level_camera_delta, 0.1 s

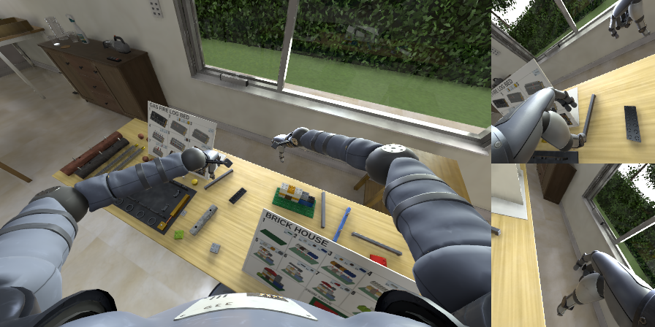R 161 649 581, 0 100 0, -37 0 93, 51, tips 15 -1 126, 15 87 122, 6 43 74, -10 40 66, -21 39 60. L -131 598 438, 0 100 0, -11 0 -99, 54, tips 15 -12 124, 24 -81 126, 6 -81 125, -10 -40 66, -21 -39 60. Base. Head 0 52. Camera 766, 0 78 62, 100 0 0

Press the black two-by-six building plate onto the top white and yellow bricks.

R473504476500493500491t500504499i501489485m500500500r500500500l500500499 L500500500500500500501t500500500i500499500m500500500r500500499l501499500 B500500500
